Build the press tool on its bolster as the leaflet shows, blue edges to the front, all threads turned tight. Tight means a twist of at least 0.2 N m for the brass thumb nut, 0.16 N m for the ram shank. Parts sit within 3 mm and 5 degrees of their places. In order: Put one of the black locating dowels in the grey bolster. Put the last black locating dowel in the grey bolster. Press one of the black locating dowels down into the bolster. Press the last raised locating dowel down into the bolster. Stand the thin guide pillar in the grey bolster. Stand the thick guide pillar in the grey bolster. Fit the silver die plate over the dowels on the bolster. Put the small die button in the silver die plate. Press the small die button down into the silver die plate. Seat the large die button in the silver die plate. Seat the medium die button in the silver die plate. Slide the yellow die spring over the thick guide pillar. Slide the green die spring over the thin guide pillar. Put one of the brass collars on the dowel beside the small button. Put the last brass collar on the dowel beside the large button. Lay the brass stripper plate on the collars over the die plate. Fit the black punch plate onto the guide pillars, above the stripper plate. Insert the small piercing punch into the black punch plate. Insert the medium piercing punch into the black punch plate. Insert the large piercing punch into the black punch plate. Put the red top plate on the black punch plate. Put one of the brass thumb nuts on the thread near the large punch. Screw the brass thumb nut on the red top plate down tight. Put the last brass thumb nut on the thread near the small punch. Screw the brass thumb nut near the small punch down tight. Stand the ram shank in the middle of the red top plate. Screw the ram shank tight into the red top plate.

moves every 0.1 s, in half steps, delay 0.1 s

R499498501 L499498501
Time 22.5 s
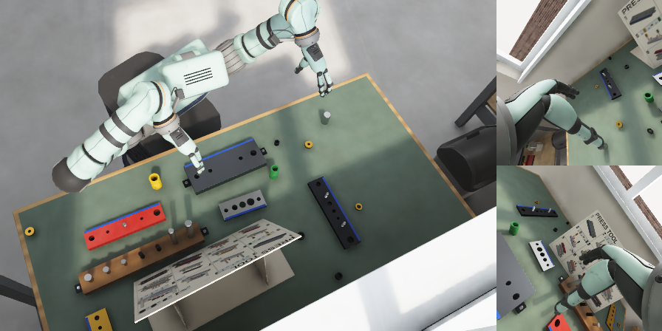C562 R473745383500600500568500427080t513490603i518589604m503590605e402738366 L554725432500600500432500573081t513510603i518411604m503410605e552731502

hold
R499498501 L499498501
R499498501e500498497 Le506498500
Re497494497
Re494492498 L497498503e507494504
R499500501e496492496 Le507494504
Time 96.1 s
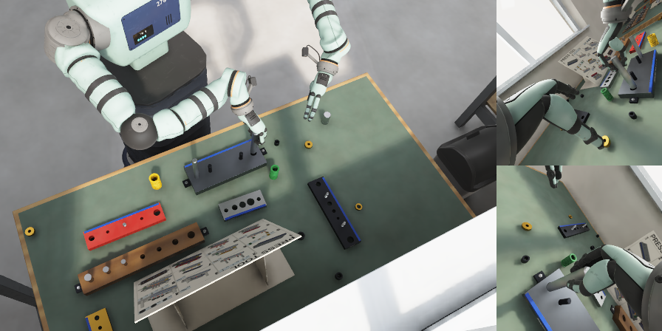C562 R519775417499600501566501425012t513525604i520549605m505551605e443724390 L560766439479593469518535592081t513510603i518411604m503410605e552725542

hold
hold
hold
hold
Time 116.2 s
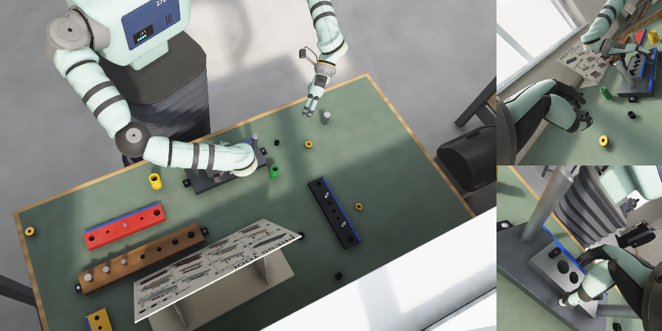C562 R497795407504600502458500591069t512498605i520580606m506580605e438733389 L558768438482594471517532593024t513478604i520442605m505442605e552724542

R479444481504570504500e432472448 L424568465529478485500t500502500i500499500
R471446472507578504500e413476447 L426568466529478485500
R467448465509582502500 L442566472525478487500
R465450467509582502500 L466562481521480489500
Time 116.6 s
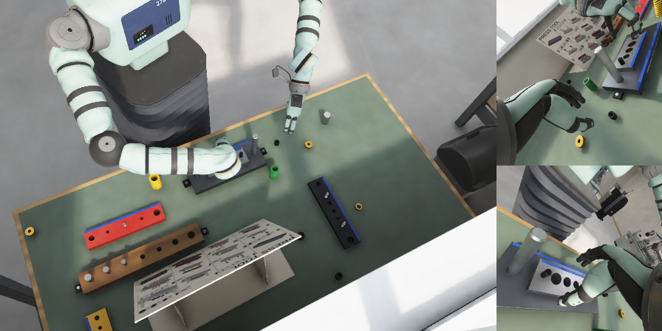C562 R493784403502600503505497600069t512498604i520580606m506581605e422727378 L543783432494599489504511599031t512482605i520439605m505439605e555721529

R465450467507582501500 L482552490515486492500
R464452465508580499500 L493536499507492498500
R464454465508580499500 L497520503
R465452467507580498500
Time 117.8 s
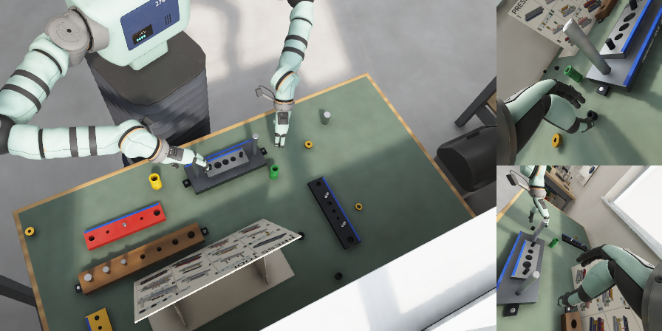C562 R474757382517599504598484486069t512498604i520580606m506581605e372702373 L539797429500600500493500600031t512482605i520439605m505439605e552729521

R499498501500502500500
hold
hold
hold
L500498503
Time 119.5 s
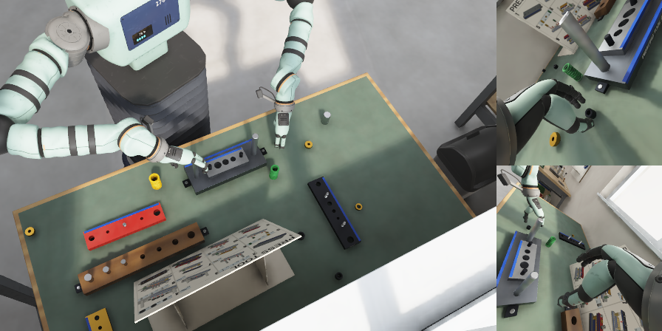C562 R473756382517599503597484483069t512498604i520580606m506581605e372702373 L539799429500600500493500600031t512482605i520439605m505439605e552731521

L499510501
hold
hold
hold
L499496501t500494500i500505500m500505500
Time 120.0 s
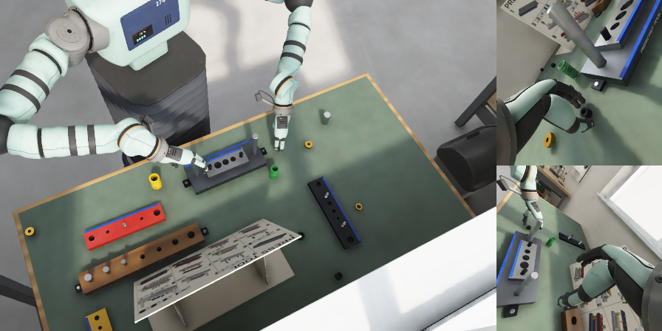C562 R473756382517599503597484483069t512498604i520580606m506581605e372702373 L539802429501600500493500600031t512482605i520439605m505439605e551733520

hold
Li500505500m500505500
Lt500495500i500505500m500505500
Lt500496500i500505500m500505500
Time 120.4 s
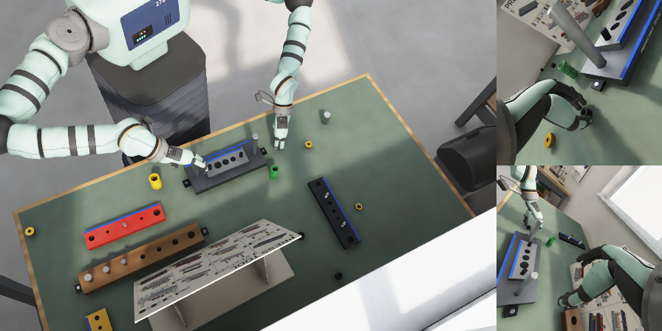C562 R473756382517599503597484483069t512498604i520580606m506581605e372702373 L539802429501600500493500600021t513477605i520444605m505444605e551733520

Lt500495500i500506500m500505500
Lt500495500i500506500m500505500
Lt500500499i500502500m500506500
Lt501496499i500502499m500502499
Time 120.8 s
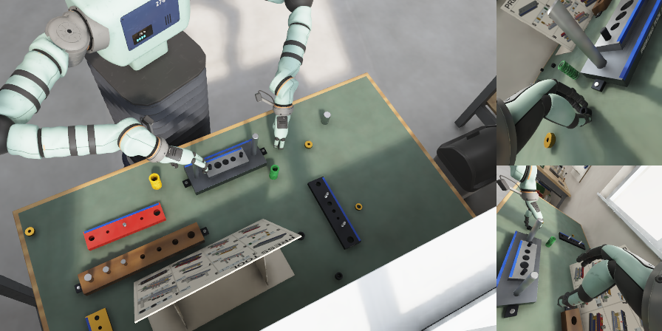C562 R473756382517599503597484483069t512498604i520580606m506581605e372702373 L539802429501600500493500600012t512474605i520449606m505450606e551733520

Lt501490497i499504498m500503498
Lt501487496i499504498
Lt501489497m500503498
Li499506498m500504498
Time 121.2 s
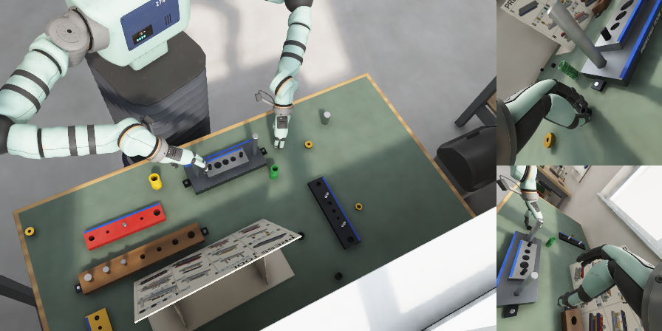C562 R473756382517599503597484483069t512498604i520580606m506581605e372702373 L539802429501600500493500600010t513472604i520449605m505450605e551733520

hold
hold
L499478501
L499454501500498500500
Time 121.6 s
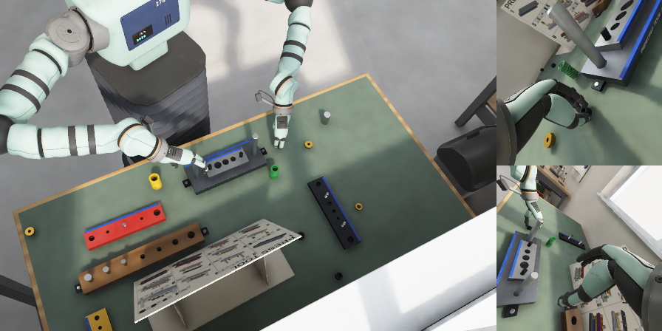C562 R473756382517599503597484483069t512498604i520580606m506581605e372702373 L539802429501600500493500600010t513472604i520450605m506450605e551733520

L494424500500496500500
L489398498500494500500
L480388493501492501500t501488496i498507498m499506497
L469388486501492501500t502487496
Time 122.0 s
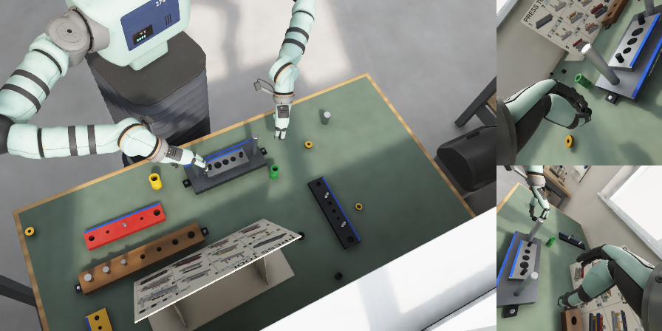C562 R473756382517599503597484483069t512498604i520580606m506581605e372702373 L537784428501600500489500599010t513472604i520450605m506450605e554725521

L453396475500492500500t502486496i498508498
L435412464500492500500
L418444457500492500500
L406476452500492500500
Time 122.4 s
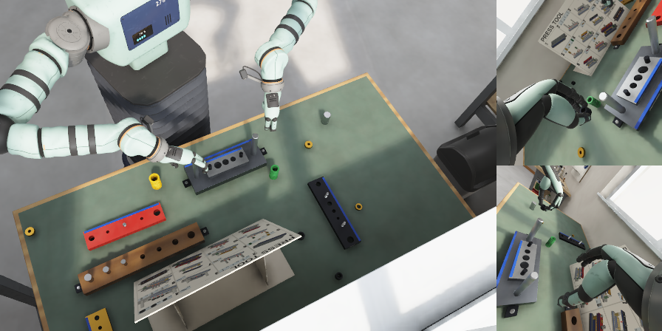C562 R473756382517599503597484483069t512498604i520580606m506581605e372702373 L526763422501600500483500599010t513472604i520449606m505450605e555714514

L411506453500492500500
L425530461499494501500
L444550472499494501500
L462560483500494500500
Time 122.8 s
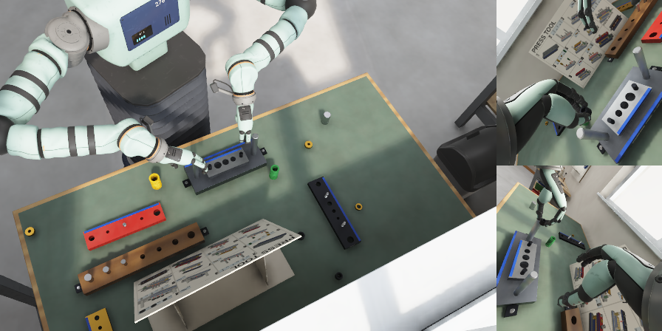C562 R473756381517599504597484483069t512498604i520580606m506581605e372702373 L508767411500600500478500597010t513472605i520449606m505450605e549716495

L475566492500496500500
L484568497497496500500
L493564499497494500500
L496556502
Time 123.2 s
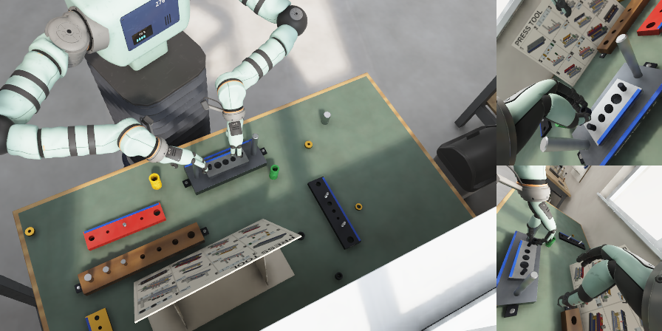C562 R473756381517599503597484483069t512498604i520580606m506581605e372702373 L503782409500600500473500596010t513472605i520449606m505450605e544727489

L497542503500498500500
L500526503
L500510503
hold
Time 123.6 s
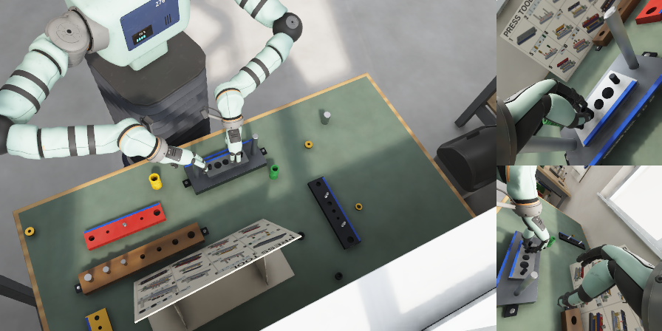C562 R473756381517599503597484483069t512498604i520580606m506581605e372702373 L502791409500600500472500596010t513472605i520449606m505450605e541734490

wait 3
Lt501487495m500505498
hold
hold
L502498507493500505500
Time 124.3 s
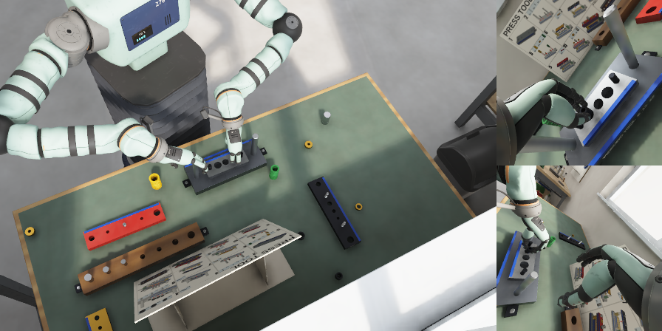C562 R473756381517599504597484483069t512498604i520580606m506581605e372702373 L502791409500600500472500596009t512472604i520449606m505450605e541734490

L505498510488500511500
Le508502518
hold
L499500501
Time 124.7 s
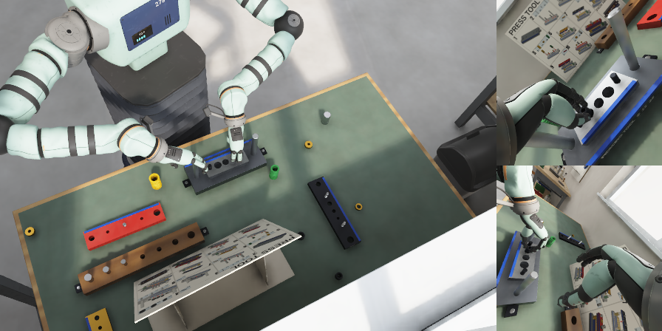C562 R473756382517599503597484483069t512498604i520580606m506581605e372702373 L503791410496600495472504596009t512472604i520449606m505450605e543735493

L499506501
L499506501i499509496
L499504504
hold
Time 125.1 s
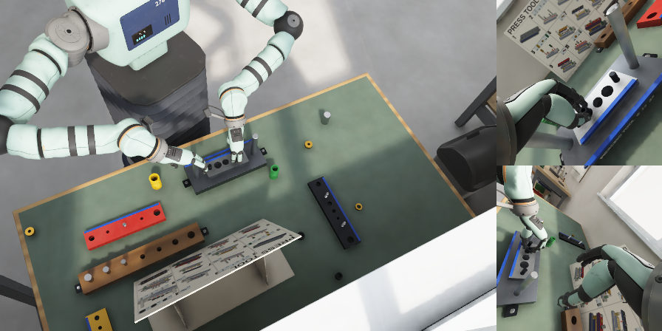C562 R473756381517599504597484483069t512498604i520580606m506581605e372702373 L503792409496600495472504596009t512472604i520450606m505450605e542736493

hold
L500498503
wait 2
Lt501494498i499504499m500503499
Lt500501500i500501500m500501500
Li500499500m500499500
Lt500501500i500498500m500498500
Lt500502500i500498500m500497500
Lt500503500i500497500m500497500
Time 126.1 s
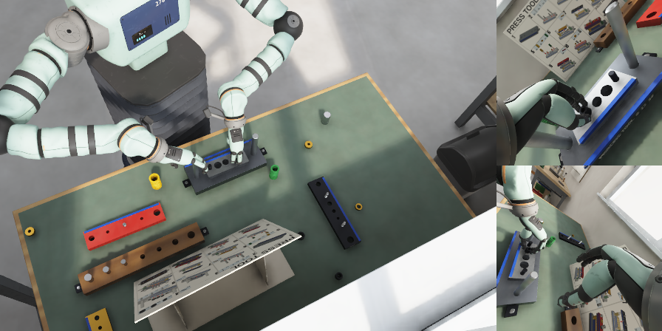C562 R473756381517599504597484483069t512498604i520580606m506581605e372702373 L503793409496600495472503596013t512473604i521447605m505448605e542736493

L500498503t500508500i500492500m500491500
Lt501508500i499492500
hold
hold
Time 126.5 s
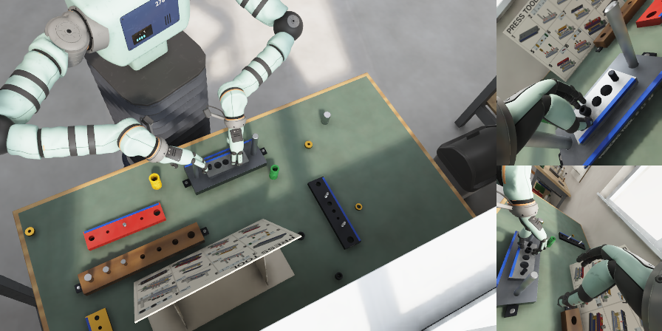C562 R473756381517599503597484483069t512498604i520580606m506581605e372702373 L503793409496600495472503596026t512480604i521441605m505441605e542736493

hold
hold
L499490501499500499500
L499480501498502496500
L498474509500504494500
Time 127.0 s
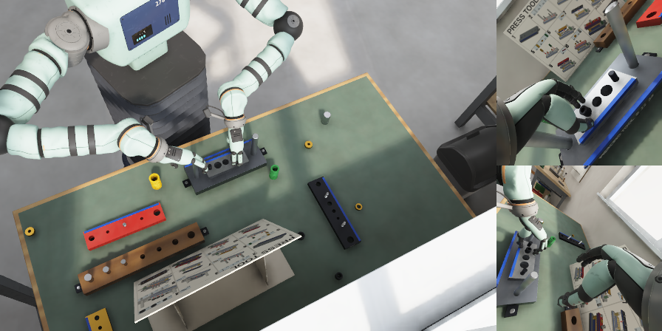C562 R473756381517599503597484483069t512498604i520580606m506581605e372702373 L503792409496600495472504596031t513482604i520439605m505439605e542736493

L494476516501502496500
L490484520501502496500
L491492522500502494500
L495496517
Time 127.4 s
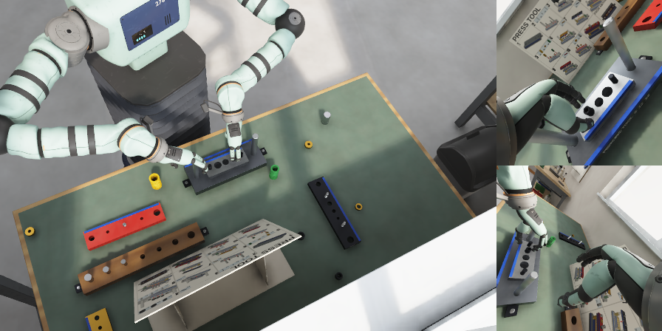C562 R473756381517599504597484483069t512498604i520580606m506581605e372702373 L502788412500600495474505597031t513482604i520439605m505439605e543734494

hold
L500502503
L500510503
L500514503
